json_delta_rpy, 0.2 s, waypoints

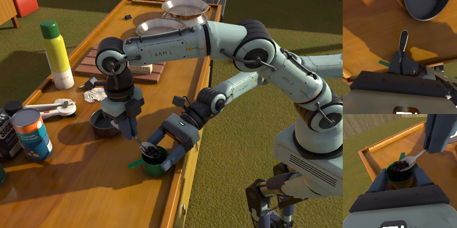R 123 607 942, -10 94 -32, 99 11 0, 68. L 199 636 990, -6 -6 -100, 23 -97 4, 10. Camera -310 893 1531, 60 -47 -65, -61 -79 0

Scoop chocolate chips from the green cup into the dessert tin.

{"right": {"position": {"x": 0.1, "y": -0.1, "z": 0.2}, "rotation": {"roll": 0.0, "pitch": 0.1, "yaw": -0.1}, "grip": 0.70}, "left": {"position": {"x": -5.2, "y": -1.7, "z": 12.4}, "rotation": {"roll": 2.6, "pitch": -10.5, "yaw": 0.0}, "grip": 0.08}}
